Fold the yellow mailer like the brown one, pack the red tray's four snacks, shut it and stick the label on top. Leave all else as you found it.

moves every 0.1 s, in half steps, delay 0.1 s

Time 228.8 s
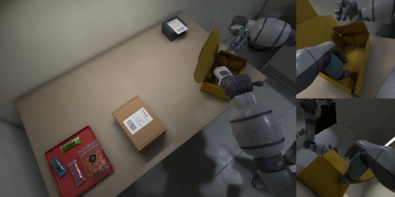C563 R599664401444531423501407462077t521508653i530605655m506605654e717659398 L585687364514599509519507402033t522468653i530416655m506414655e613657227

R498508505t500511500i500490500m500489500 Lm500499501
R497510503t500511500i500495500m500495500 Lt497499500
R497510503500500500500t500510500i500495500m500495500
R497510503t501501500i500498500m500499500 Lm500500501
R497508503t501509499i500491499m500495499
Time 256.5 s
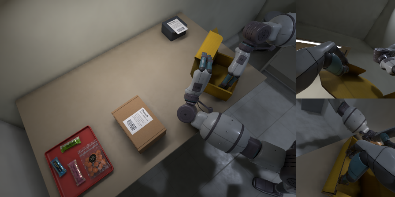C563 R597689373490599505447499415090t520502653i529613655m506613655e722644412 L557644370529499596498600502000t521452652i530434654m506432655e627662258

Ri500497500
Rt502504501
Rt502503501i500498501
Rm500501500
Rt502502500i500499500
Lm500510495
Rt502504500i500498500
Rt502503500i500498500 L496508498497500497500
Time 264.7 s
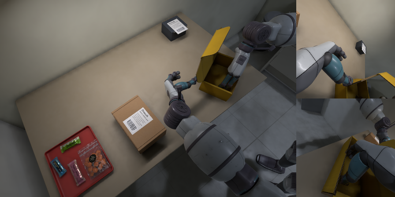C563 R597689373490599506447500415091t520502653i530613654m506613655e722644412 L538663360568524569571456445078t521492653i530393655m506392654e594631220

L539484491498490505500t500496500i500505500m500505500
L541482497498490505500t500496500i500505500m500505500
L542482504498490505500t500496500i500505500m500505500
L542486508498490505500t500497500i500505500m500505500e492472459
L540488514498488505500t500497500i500505500m500505500
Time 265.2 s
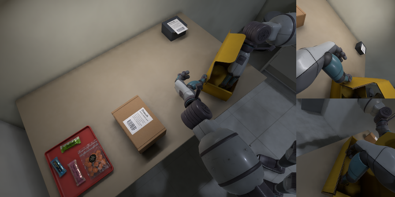C563 R597689373490599506447500415091t520502653i530613654m506613655e722644412 L547659359560528575578459453064t521484653i530399655m506399655e594628208

L536492518498490504500t500497500i500505500m500505500
L532498526t500498500i500505500m500505500
L525502531t499498500i500505500m500505500
L522502534t499498500i500505500m500505500
L516504532t499498500i500505500m500505500
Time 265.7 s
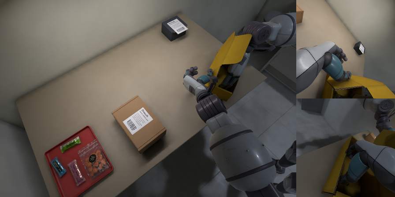C563 R597689373490599506447500415091t520502653i530613654m506613655e722644412 L556657365556530577581460457044t523472653i530408655m506408655e591623205

L513506526500502500500t499498501i500505500m500505500
L507508523t499498501i500505500m500505500
L503510521500502500500t499498500i500505500m500505500
L502508521t499496500i500505500m500505500e499500517
L502506519501502498500t499496500i500505500m500505500e497498516
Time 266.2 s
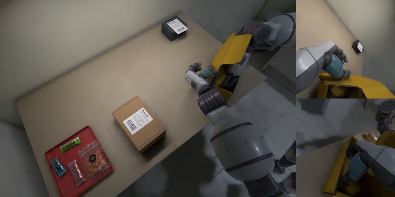C563 R597689373490599506447500415091t520502653i530613654m506613655e722644412 L559658370558530576580460455031t522468653i530416655m506416655e591624210

L501504516t499496500i500505500m500505500e498500514
L499506513t499496500i500505500m500505500
L497504512500500500500t500496500i500505500m500505500
L498504510t500496500i500505500m500505500
L498506510t500496500i500506500m500505500
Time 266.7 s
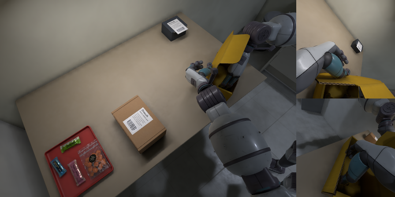C563 R597689373490599506447500415091t520502653i530613654m506613655e722644412 L559658373559529576579459454017t522461653i530424655m506424655e591624214

L498506510501502498500t500495500i500506500m500505500
L498506510t500495500i500506500m500505500
L498506510t500495500i500506500m500505500
L497502507t500495500i500506500m500505500
L498502505t500495500i500505500m500506500
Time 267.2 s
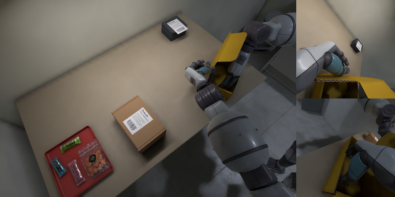C563 R597689373490599506447500415091t520502653i530613654m506613655e722644412 L559659375560528575578459453003t522455653i530432655m506431655e592625216

Lt500495500
Lt500499499i500503499m500501499
Lt500495498i500504498m500502499
Lt500490497i500507497m500503499
Lt500495499i500502499m500502500
hold
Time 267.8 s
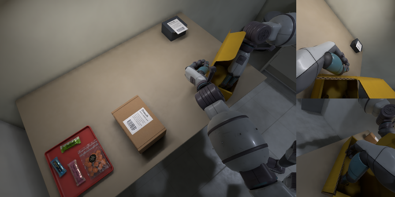C563 R597689373490599506447500415091t520502653i530613654m506613655e722644412 L559659376559528575578459453000t521450653i530436655m506437654e592625216

hold
hold
hold
hold
hold
Lt500498499
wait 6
L499504502t501497500
hold
hold
hold
Lt500498499
Li500502499
Lt500500499i500501500m500498500
L498502499t500511501i500489502m500486502
L499502497t500525501i500477501m500471502
L499502497t500530501i500470500m500468501
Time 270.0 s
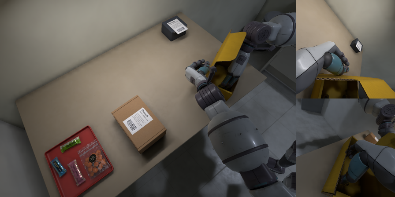C563 R597689373490599506447500415091t520502653i530613654m506613655e722644412 L559659375559528575578459453015t521460654i530425656m506423656e592625216

L499502497t500526499m500479499
L499500497t500519498i500487499m500490499
L500500496t499515498m500497499
Lt499512498
L501502494499498502500
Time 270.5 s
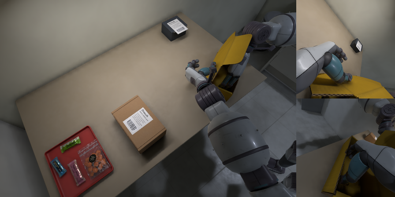C563 R597689373490599506447500415090t520502653i530614654m506613655e722644412 L559658374560528575578459453063t523485652i530401655m506401655e592625215

L501502492t498507500
L499500488t497506500
L498502486500498500500
L497502483499498502500t496504500
L497502483499498502500t495503501
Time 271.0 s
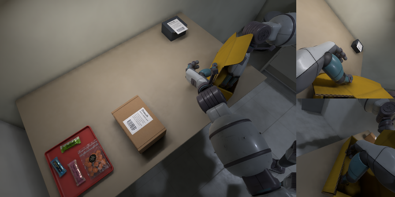C563 R597689373490599506447500415090t519502653i530614654m506613655e722644412 L559657371558529576580459455065t524487652i530401655m506401655e591624211

L493502481499498502500t495502501
L489504475499496502500t495501500
L485504471t495500500
L482504468501498503500
L479506469502500501500t495501500e504500476
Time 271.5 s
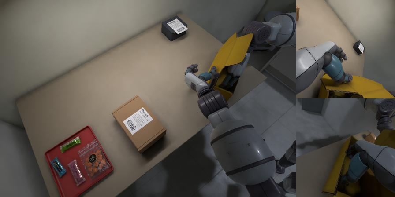C563 R597689373490599506447500415090t519502653i530614654m506613655e722644412 L556657366556531577581460457063t522485654i530401655m506401655e591622207

L480506471503502499500t496501499
L477504470501504498500
L471498458t497501499
L470488455t498502500
L477492468
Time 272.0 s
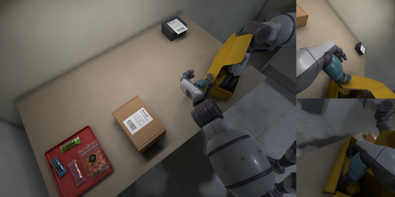C563 R597689373490599506447500415090t519502653i530614654m506613655e722643412 L550656357557530577580460456061t519483653i530401655m506401655e592623202

L488498483t500501500
hold
L497502501t501501500
Lt501501500
hold
